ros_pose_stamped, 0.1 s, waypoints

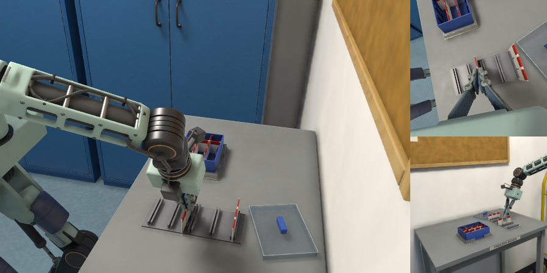R 556 -59 55, 5 45 -89, 99 -10 0, 1. Base. Camera 677 -672 608, -12 85 -52, 99 15 2
pose: {position: {x: 0.5561, y: -0.0586, z: 0.0552}, orientation: {x: -0.723, y: -0.651, z: -0.173, w: 0.155}}
gripper: {position: 0.0007}
base: {forward: 0.0000, left: 0.0000, turn_left: 0.000}

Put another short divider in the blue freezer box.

pose: {position: {x: 0.5562, y: -0.0570, z: 0.0847}, orientation: {x: -0.725, y: -0.649, z: -0.171, w: 0.155}}
gripper: {position: 0.0000}
base: {forward: 0.0000, left: -0.0004, turn_left: 0.000}
